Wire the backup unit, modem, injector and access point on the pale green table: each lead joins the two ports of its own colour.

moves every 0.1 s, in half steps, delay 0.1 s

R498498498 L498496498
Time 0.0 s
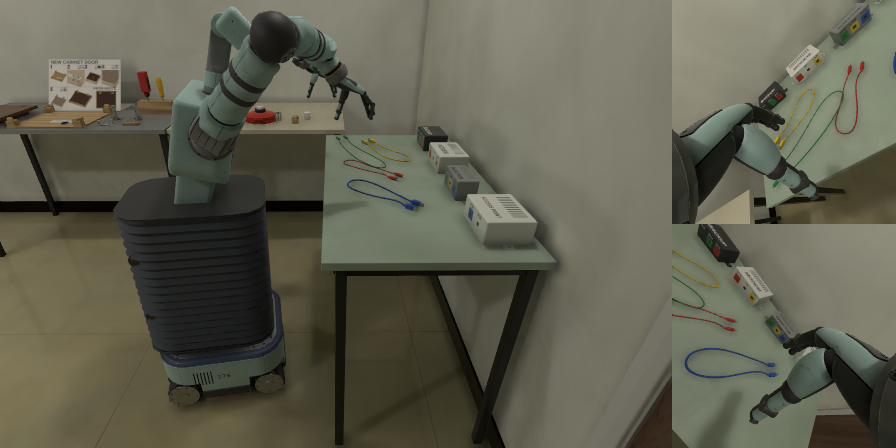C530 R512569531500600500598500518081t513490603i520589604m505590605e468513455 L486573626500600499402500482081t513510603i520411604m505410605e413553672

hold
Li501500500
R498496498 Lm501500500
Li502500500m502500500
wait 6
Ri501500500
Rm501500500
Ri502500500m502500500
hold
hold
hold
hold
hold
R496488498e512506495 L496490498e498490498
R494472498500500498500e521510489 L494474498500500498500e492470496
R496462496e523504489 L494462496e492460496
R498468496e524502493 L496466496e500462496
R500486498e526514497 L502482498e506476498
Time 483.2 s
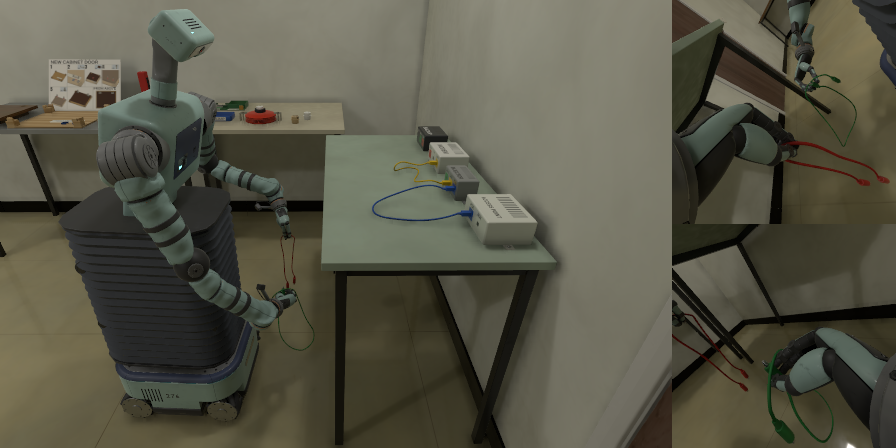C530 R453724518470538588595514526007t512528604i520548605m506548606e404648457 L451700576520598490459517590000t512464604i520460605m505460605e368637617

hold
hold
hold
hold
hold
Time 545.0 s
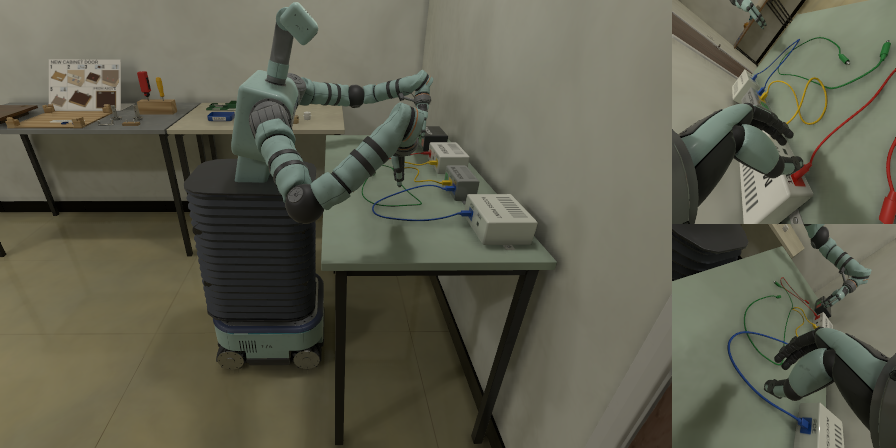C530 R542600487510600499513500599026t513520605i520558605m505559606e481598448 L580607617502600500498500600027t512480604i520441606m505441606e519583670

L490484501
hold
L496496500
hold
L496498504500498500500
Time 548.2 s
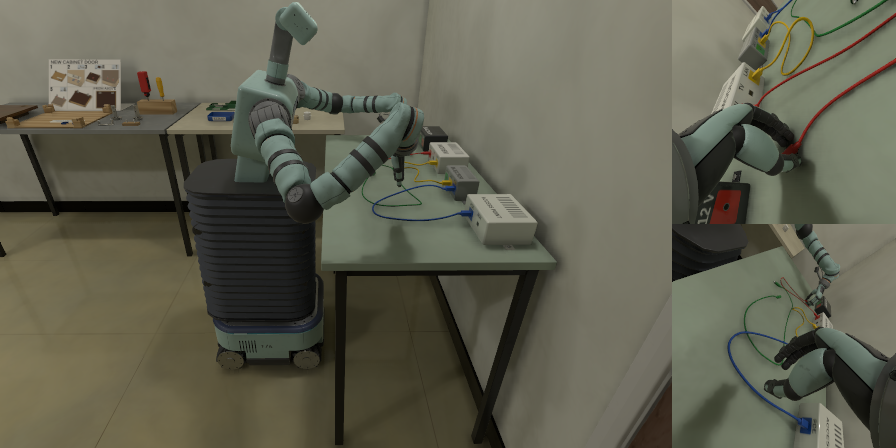C530 R542601487510600499513500599026t513520605i520558605m505559606e481598448 L572633637502600501453500588020t512477604i520445605m505444605e497595690

Lt500495500i500504500m500505500
hold
Li500505500m500505500
Lt500494500i500505500m500505500
Lt500493499i500505500m500505500
Lt500493499i500505500m500505500
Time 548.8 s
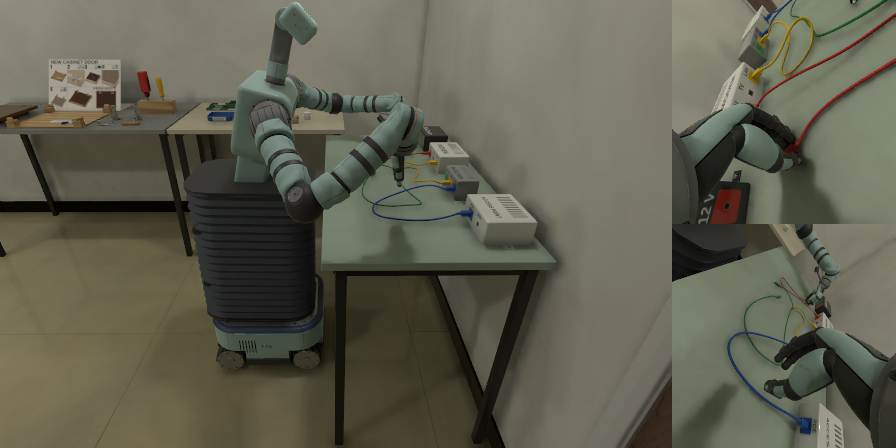C530 R542600487510599499513500599026t513520605i520558605m505559606e481598448 L572633637502600501453500588012t512475605i520450605m505451605e497595690

Li500505500
Lt500497499i500505500m500500499
Lt501494498i499501499m500503498
Lt501489497i499502498m500504498
Lt502485496i499503498m499506498
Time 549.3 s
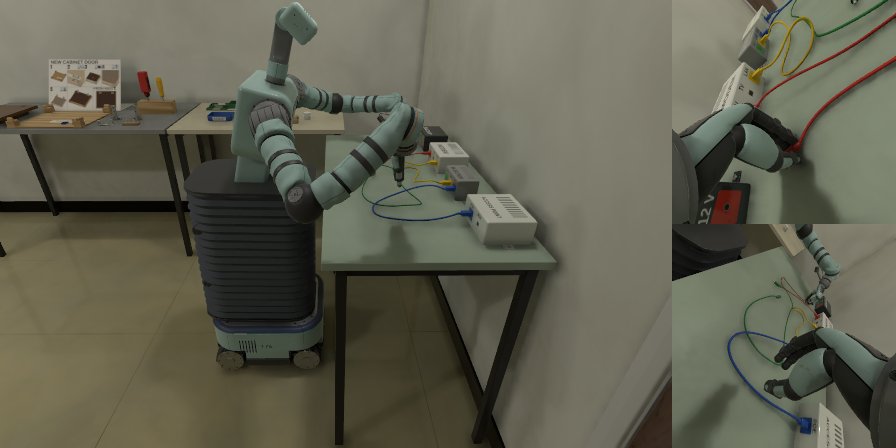C530 R542601487510600499513500599026t513520605i520558605m505559606e481598448 L572633637502600501453500588008t512474605i520454606m506452605e497595690

Li499504498
hold
Li499505498
Lt501487496
hold
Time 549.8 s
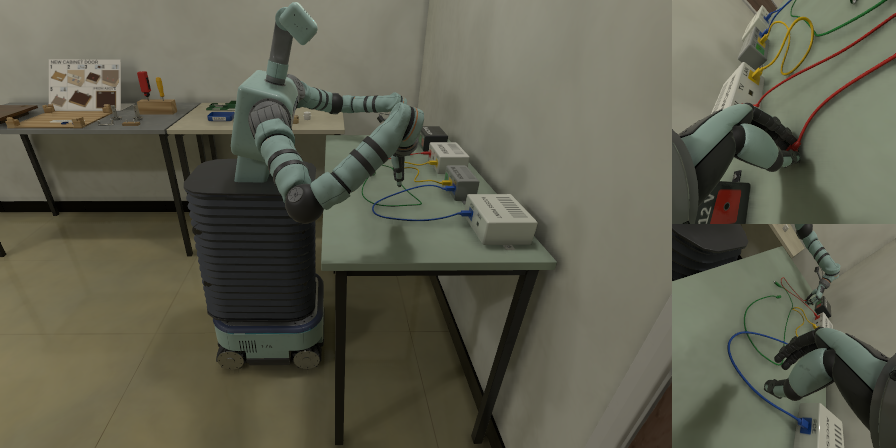C530 R542600487510600499513500599026t513520605i520558605m505559606e481598448 L572633637502600501453500588007t512473605i520454605m505453605e497595690

hold
L498494500
L498484500t501488497i499504499
L498462502500502500500t501489497
L498444504500504500500
L497438510498514500500t501490497
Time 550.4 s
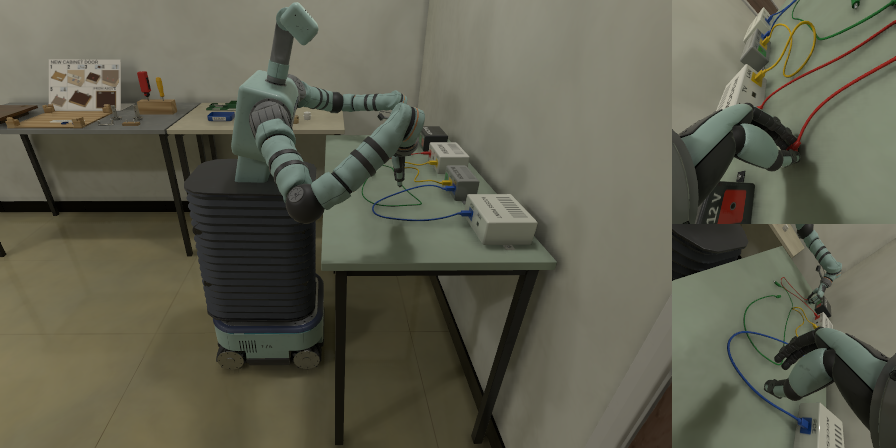C530 R542601487510600499513500599026t513520605i520558605m505559606e481598448 L572629637502600501453500588007t512472605i520453605m505453606e497593690

L497440518498524500500m500505498
L500450528500536500500
L502464534500546500500t500490497
L508484534500544500500
L514502527500536500500
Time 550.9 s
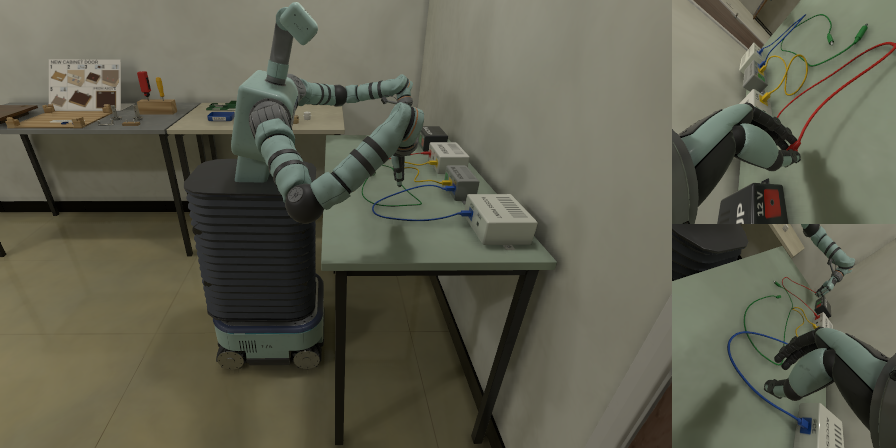C530 R542600487510600499513500599026t513520605i520558605m505559606e481598448 L572615643502600500479501598007t512472605i520453605m505452606e501585689

L519518517502522500500
L521526509502512500500
L516522503
L510514501
hold
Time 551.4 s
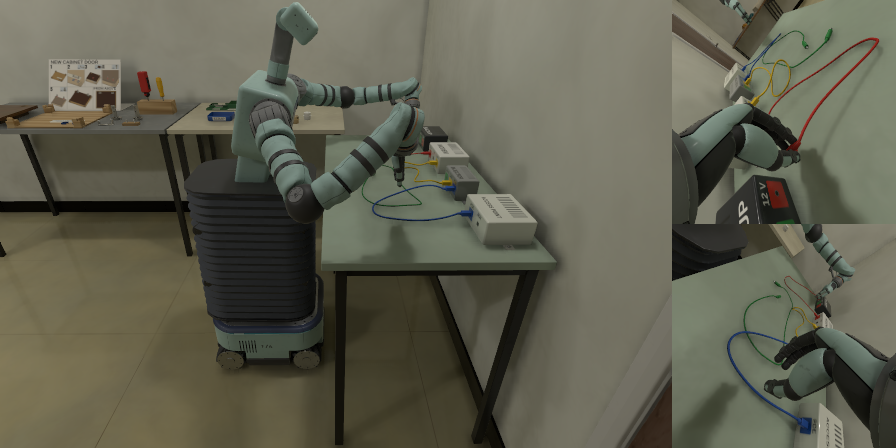C530 R542601487510600499513500599026t513520605i520558605m505559606e481598448 L577620647502600499499501600007t512472605i520453605m505452606e508586683

hold
hold
L500502502t500488496i499505498m500506497
L506506506500504498500
L513510511500508496500
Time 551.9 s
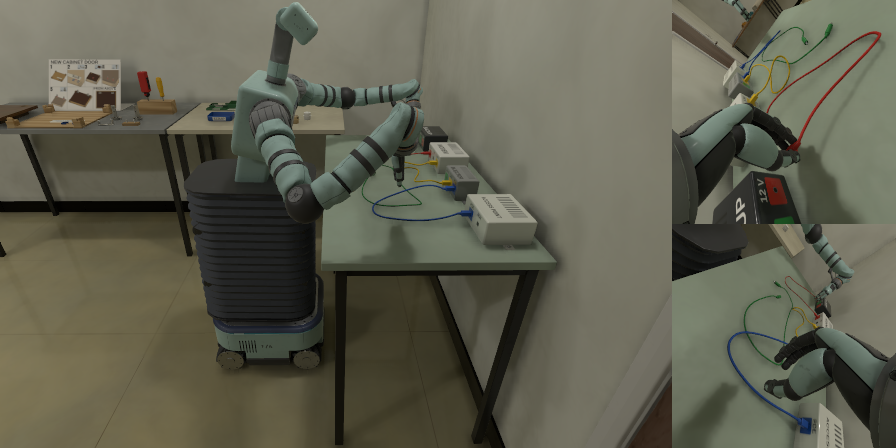C530 R542600487510600499513500599026t513520605i520558605m505559606e481598448 L579622648502600500499500600007t512472605i520453605m505452606e509587682

L515514517502508496500t501488496
L515514517502508496500
L513510513500506496500
L510504507500504496500
L508500504
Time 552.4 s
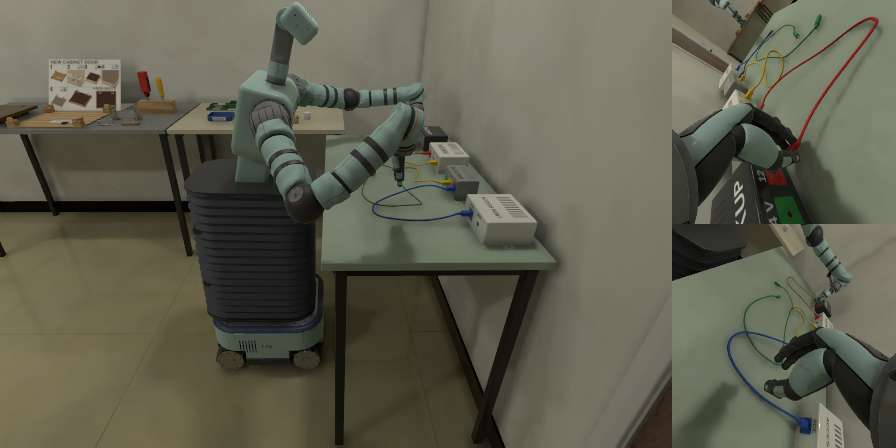C530 R542601487510600499513500599026t513520605i520558605m505559606e481598448 L583626652506600499506500600007t512472605i520453605m506452606e513587677

L508498502
L510496499
L508496500
L504498502
L502498502
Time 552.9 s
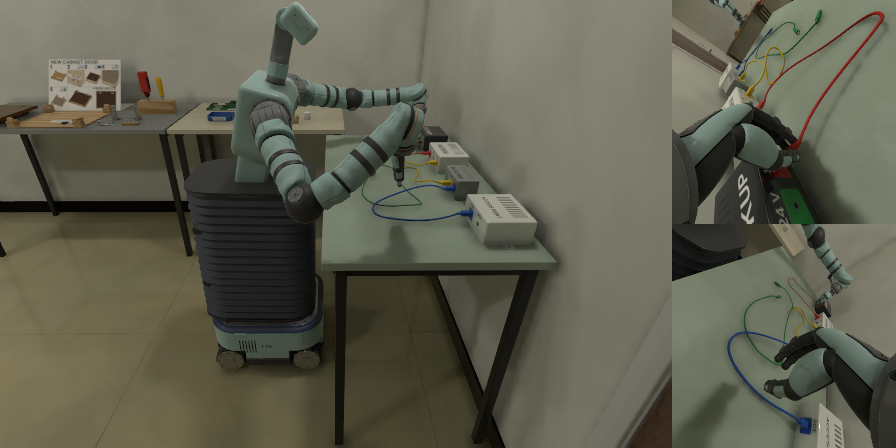C530 R542600487510600499513500599026t513520605i520558605m505559606e481598448 L586626652506600500507500600007t513472605i520453605m506452606e516586674

L502496502
hold
L500498500
hold
Lt501480492i497511496m499512494
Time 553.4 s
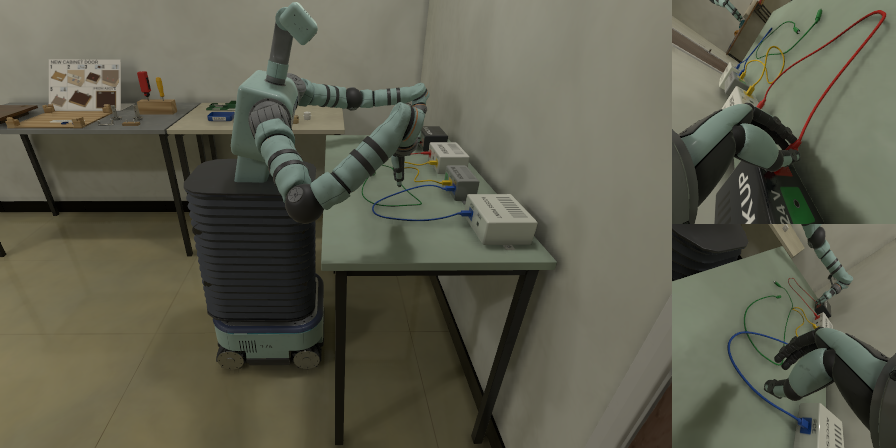C530 R542600487510600499513500599026t513520605i520558605m505559606e481598448 L586626652506600500507500600007t513471605i520453605m506452606e516586673

L502498502t503466482i496518491m498519489
L504498504t506459473i495523487m497523485
L506498506i495523487
L510498507i496524487m497524484
L514500507t505461474
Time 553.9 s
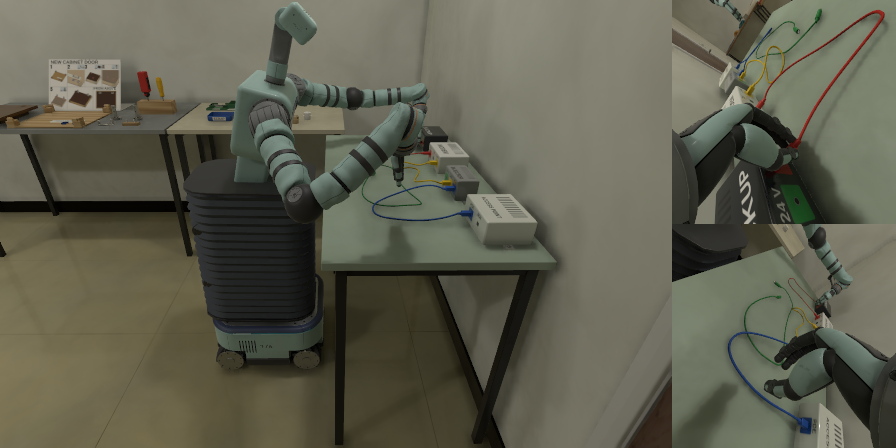C530 R541600487510599499513500599026t513520605i520558605m505559606e481598448 L587626653506600500507500600004t513469604i520452606m506451606e517586672

L514500507t506460472i494523487m497523485
L510500507
hold
L508500508
hold
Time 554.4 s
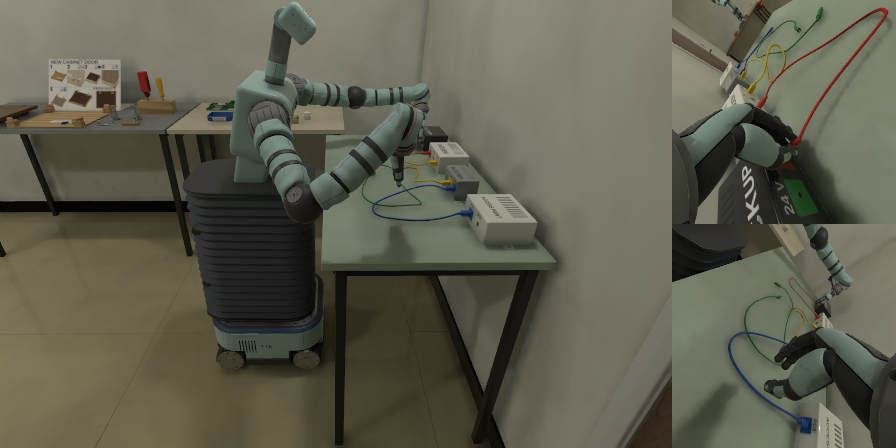C530 R541600487510599499513500599026t513520605i520558605m505559606e481598448 L588626653506600499507500600004t515467603i522451606m507450606e519584669

hold
L504500506
L502500504t503468479i493522489m497523487
L500500504t502472484i494519491m497520489
L498498502t502476488i495517493m497518491
